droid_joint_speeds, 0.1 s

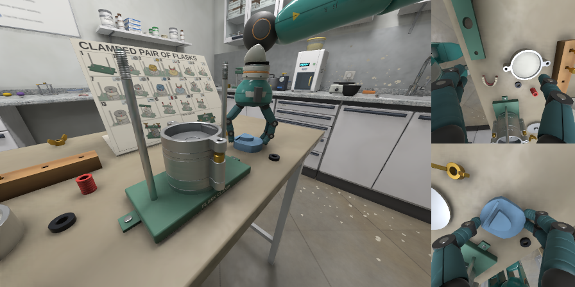R joints 88 83 -80 110 -87 73 -13, 452 -320 28, 1 1 -100, -51 -86 -1, 73, tips 0 -47 145, 12 43 146, -12 43 147. L joints 117 70 -88 135 -76 76 90, 333 146 126, 0 0 -100, 100 5 0, 126, tips 0 72 146, 12 -73 147, -12 -72 147. Torso joints 450. Base. Head -32 24. Camera 184 -48 176, 78 -48 -41, -52 -85 0

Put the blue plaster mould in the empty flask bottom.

[0.00, 0.00, 0.00, 0.00, 0.00, 0.00, 0.00, 0.54, 0.000, 0.000, 0.000, 0.000, 0.000, 0.000, 0.000, 0.000, 0.000, 0.00, 0.00, 0.00, 0.00, 0.00, 0.00, 0.00, 0.00, 0.000, 0.000, 0.000, 0.000, 0.000, 0.000, 0.000, 0.000, 0.000, 0.000, 0.000, 0.000, 0.00, 0.00, 0.00]
